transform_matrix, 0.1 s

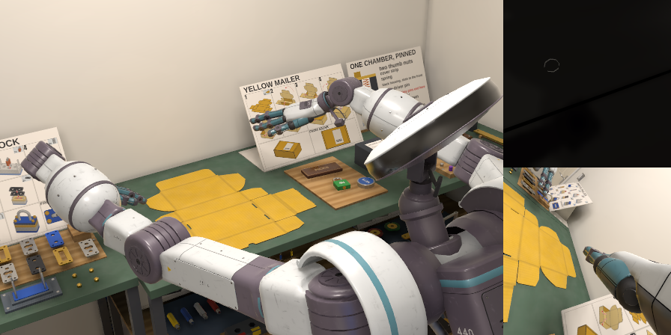R 998 -247 1032, 44 0 -90, 54 80 26, 34, tips 73 128 92, 37 175 123, 6 190 126. L 924 395 967, -11 -2 -99, -26 97 1, 36, tips 73 -128 92, 38 -177 119, 6 -190 126. Base. Camera -561 690 1849, 80 -40 -45, -47 -88 -5
right matrix: -0.721 0.538 0.437 0.998 0.599 0.801 0.001 -0.247 -0.349 0.262 -0.900 1.032; gripper: 0.034; thumb: 0.073 0.128 0.092; index: 0.037 0.175 0.123; middle: 0.006 0.190 0.126
left matrix: -0.959 -0.261 -0.112 0.924 -0.261 0.965 -0.016 0.395 0.112 0.014 -0.994 0.967; gripper: 0.036; thumb: 0.073 -0.128 0.092; index: 0.038 -0.177 0.119; middle: 0.006 -0.190 0.126
base: 0.000 0.000 0.000

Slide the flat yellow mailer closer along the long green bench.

right matrix: -0.695 0.694 0.186 0.975 0.718 0.684 0.131 -0.239 -0.036 0.225 -0.974 1.022; thumb: 0.072 0.128 0.092; index: 0.037 0.179 0.118
left matrix: -0.959 -0.261 -0.112 0.924 -0.261 0.965 -0.017 0.395 0.113 0.013 -0.994 0.967
